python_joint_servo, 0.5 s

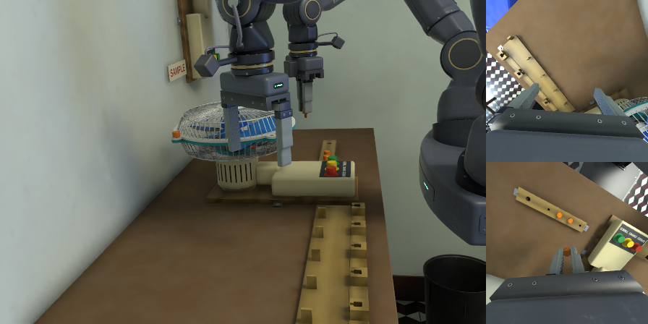R joints 20 31 44 105 -43 67 13, 432 -153 151, 0 1 -100, -52 85 0, 14. L joints 20 22 21 94 -30 68 -117, 462 289 182, 0 0 -100, 78 -63 0, 110. Torso joints 469. Base. Camera 311 1009 407, 23 -92 -31, -97 -21 -8
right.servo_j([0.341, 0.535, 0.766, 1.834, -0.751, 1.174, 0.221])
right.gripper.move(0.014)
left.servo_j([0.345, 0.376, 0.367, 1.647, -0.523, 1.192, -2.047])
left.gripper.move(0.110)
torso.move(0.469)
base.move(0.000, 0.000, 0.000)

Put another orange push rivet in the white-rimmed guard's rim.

right.servo_j([0.150, 0.667, 0.814, 1.581, -0.769, 1.368, 0.004])
right.gripper.move(0.010)
left.servo_j([0.345, 0.375, 0.367, 1.648, -0.522, 1.192, -2.047])
